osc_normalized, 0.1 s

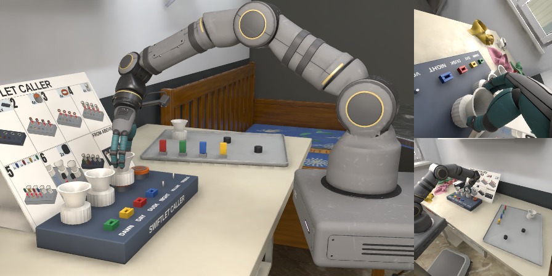R 550 -82 106, 8 1 -100, 8 100 2, 39, tips 12 13 104, 20 65 105, 6 65 105. Base. Camera 314 853 395, 5 -97 -24, -100 -6 1

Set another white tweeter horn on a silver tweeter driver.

[0.002, 0.001, -0.014, 0.000, 0.000, 0.000, 0.41, 0.000, 0.000, 0.000, 0.000, 0.000, 0.000, 0.000, 0.000, 0.000, 0.000, 0.000, 0.000]
